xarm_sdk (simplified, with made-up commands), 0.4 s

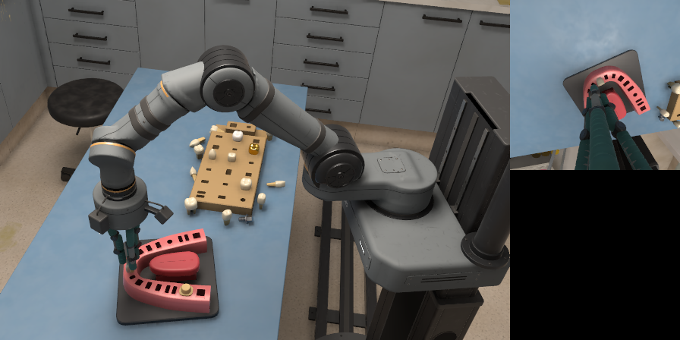R 628 24 963, 0 -1 -100, 35 -94 1, 17. Base. Camera 505 818 1869, -13 -76 -64, -99 12 5
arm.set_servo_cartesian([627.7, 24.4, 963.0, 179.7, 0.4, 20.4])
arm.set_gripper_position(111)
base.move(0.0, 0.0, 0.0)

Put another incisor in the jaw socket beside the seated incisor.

arm.set_servo_cartesian([627.8, 23.0, 954.0, 179.7, -0.1, 20.2])
arm.set_gripper_position(0)
